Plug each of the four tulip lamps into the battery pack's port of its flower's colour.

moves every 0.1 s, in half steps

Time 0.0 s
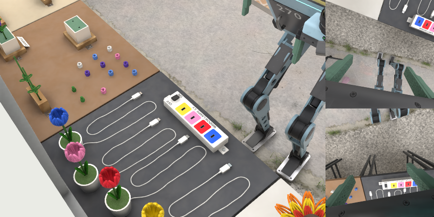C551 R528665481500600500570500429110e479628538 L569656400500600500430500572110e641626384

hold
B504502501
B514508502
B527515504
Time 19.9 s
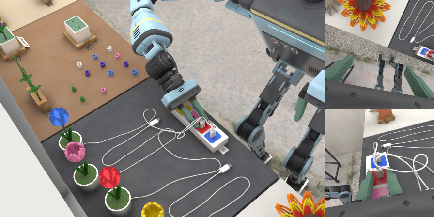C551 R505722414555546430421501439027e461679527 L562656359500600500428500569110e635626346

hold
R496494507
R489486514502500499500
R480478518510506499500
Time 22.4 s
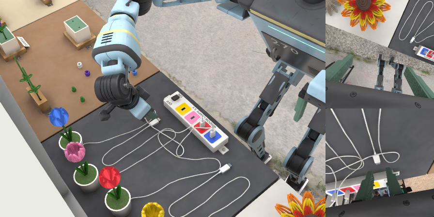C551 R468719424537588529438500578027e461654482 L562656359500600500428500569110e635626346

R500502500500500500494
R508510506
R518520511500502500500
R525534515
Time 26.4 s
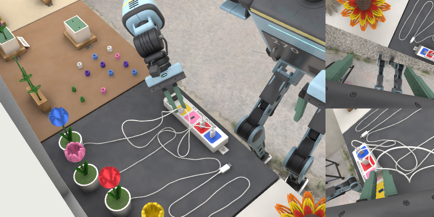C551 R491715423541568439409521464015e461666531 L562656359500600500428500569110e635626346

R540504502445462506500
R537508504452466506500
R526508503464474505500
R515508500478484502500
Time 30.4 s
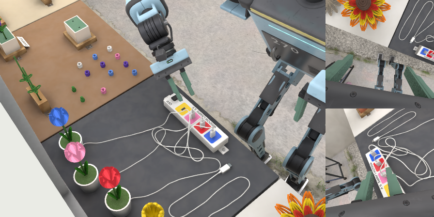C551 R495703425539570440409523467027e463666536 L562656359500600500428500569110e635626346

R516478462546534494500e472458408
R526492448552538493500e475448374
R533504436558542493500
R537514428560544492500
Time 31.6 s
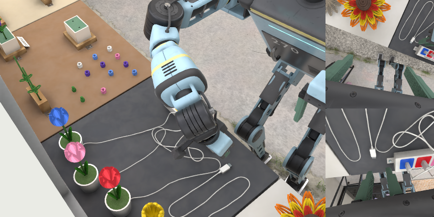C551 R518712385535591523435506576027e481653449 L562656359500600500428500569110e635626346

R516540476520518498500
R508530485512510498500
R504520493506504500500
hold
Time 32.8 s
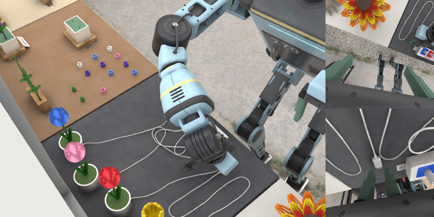C551 R525728385539588527443500582021e486663443 L562656359500600500428500569110e635626346

R500528500
R489516491
R481506487
R482500489
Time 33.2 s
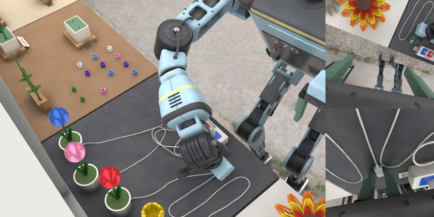C551 R522731383539588527444500583021e487666442 L562656359500600500428500569110e635626346

R487500491
hold
hold
hold
R500500500498500501479
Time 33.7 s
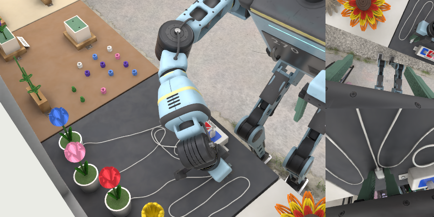C551 R521731382539588527444500583021e488666442 L562656359500600500428500569110e635626346

hold
hold
hold
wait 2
R501486502494494502500
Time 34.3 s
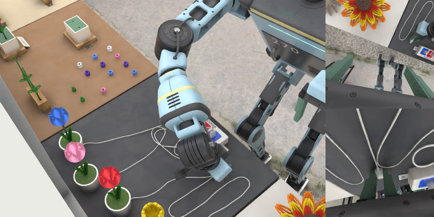C551 R521731382539588526444501583015e487666442 L562656359500600500428500569110e635626346

R501472504484488503500
R505450509472480504500
R505434515462470505500
R500420521450462507500e445432569
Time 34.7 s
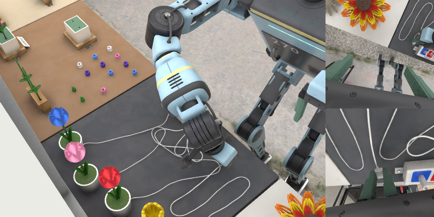C551 R521721384533594513431514571015e480657449 L562656359500600500428500569110e635626346

R494416529443456507500
R482428543442454507500
R469444555440454508500
R453460566439454506500
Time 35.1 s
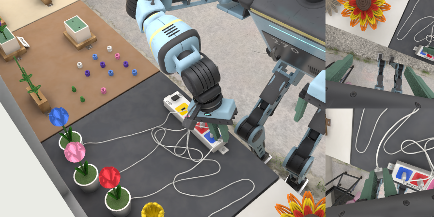C551 R517705393527594479411533533015e466648473 L562656359500600500428500569110e635626346

R445472575442454507500
R443484580442454507500
R445490581442456507500
R452494575448460507500
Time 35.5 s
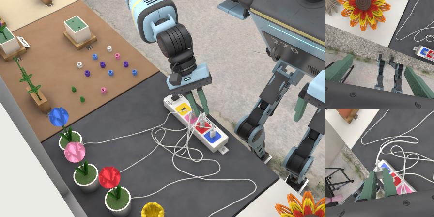C551 R504700410534579449406531485015e458658510 L562656359500600500428500569110e635626346

R459498566454466507500e517558633
R464502561456468507500e527558619
R465510558460470506500e534550598
R469516555464470505500e534534586
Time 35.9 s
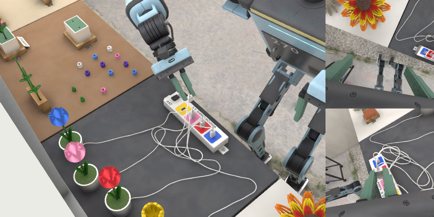C551 R496701424545561435412516455015e463670537 L562656359500600500428500569110e635626346

R474530545468474505500e529522560
R483542532472480504500
R491550519482486503500
R498552507490492503500
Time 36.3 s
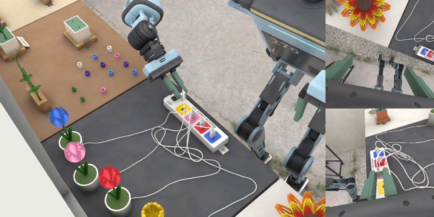C551 R492709432553549431420502440015e468674546 L562656359500600500428500569110e635626346

R501544502
R500530500498498501500
R500516500
hold
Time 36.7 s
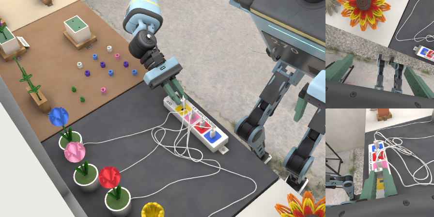C551 R492716432555547431421501438015e468676546 L562656359500600500428500569110e635626346

hold
hold
R500508500
R500518500
R500520500
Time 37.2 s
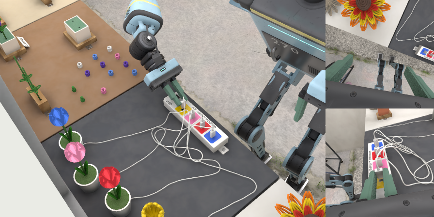C551 R492718432555547431421501438015e468677545 L562656359500600500428500569110e635626346

R500518500
R502518499
R502518499
R502518499
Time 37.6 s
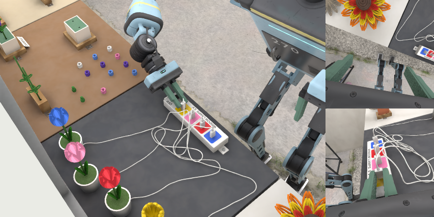C551 R492720432555546430421500438015e468678545 L563656359500600500428500569110e635626346

R502518499
R502520499
hold
R502518499
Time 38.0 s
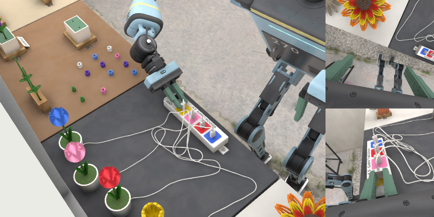C551 R492721432555546430421500438015e468678545 L563656359500600500428500569110e635626346

hold
hold
R502516499
hold
hold
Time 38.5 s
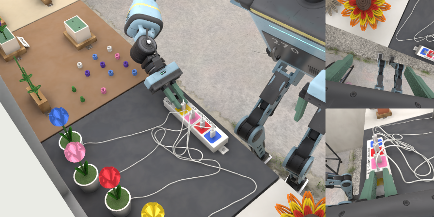C551 R492721432555546430421500438015e468678545 L563656359500600500428500569110e635626346

R500502500502500501500
R500504500502500501512
R502502499
hold
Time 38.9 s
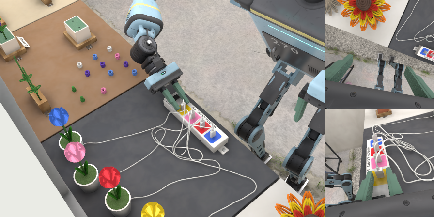C551 R492721432554547431421500438027e468678545 L562656359500600500428500569110e635626346

R500498500
hold
hold
R494492508
R490484516500500500507
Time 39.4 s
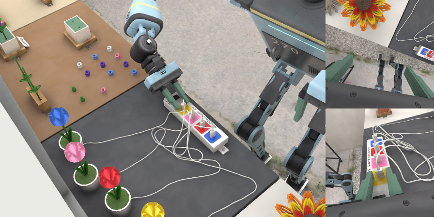C551 R491721433554547431421500438027e468677546 L562656359500600500428500569110e635626346

R484468522
R479452527500500500519
R478434530
R479424527500500500517
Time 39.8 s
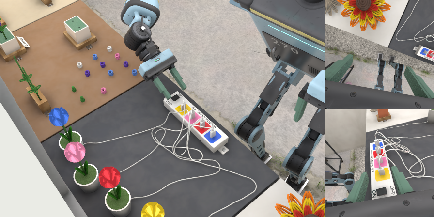C551 R487710439554547431421500438050e471672552 L562656359500600500428500569110e635626346

R485426521
R490432516500500500506
R495450510
R496470507
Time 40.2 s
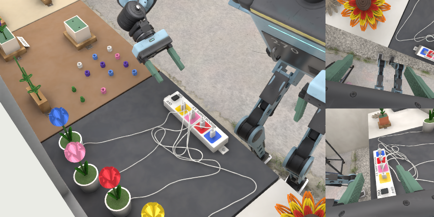C551 R485696443554548431421500439070e473667556 L562656359500600500428500569110e635626346

R497486503
R498496501
hold
hold
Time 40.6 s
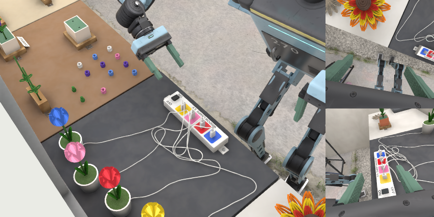C551 R484694443554548431421500438070e474667556 L562656359500600500428500569110e635626346

hold
hold
hold
hold
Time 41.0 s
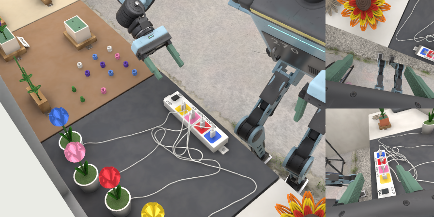C551 R484694443554548431421500438070e474667556 L562656359500600500428500569110e635626346

hold
hold
hold
hold
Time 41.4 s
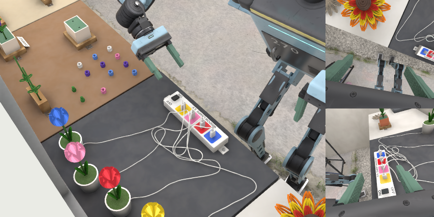C551 R484694443554548431421500438070e474667556 L562656359500600500428500569110e635626346

done
